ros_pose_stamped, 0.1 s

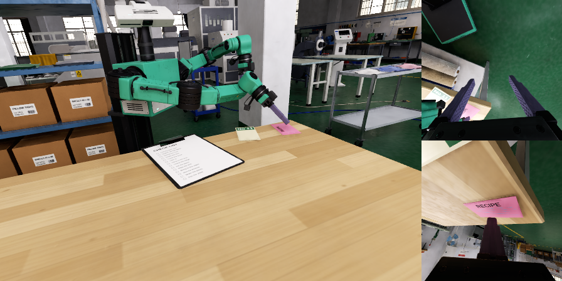R 628 88 32, 72 -14 -68, 4 99 -17, 0. L 418 292 109, 13 -4 -99, 26 97 -1, 80. Camera 709 -825 336, -39 83 -39, 92 40 -6
right_pose: {position: {x: 0.6280, y: 0.0884, z: 0.0316}, orientation: {x: -0.016, y: 0.915, z: -0.084, w: 0.394}}
right_gripper: {position: 0.0000}
left_pose: {position: {x: 0.4176, y: 0.2922, z: 0.1090}, orientation: {x: 0.129, y: 0.989, z: -0.012, w: 0.069}}
left_gripper: {position: 0.0796}

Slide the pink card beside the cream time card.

right_pose: {position: {x: 0.6291, y: 0.0867, z: 0.0305}, orientation: {x: -0.016, y: 0.915, z: -0.084, w: 0.394}}
left_pose: {position: {x: 0.4170, y: 0.2925, z: 0.1089}, orientation: {x: 0.129, y: 0.989, z: -0.012, w: 0.069}}
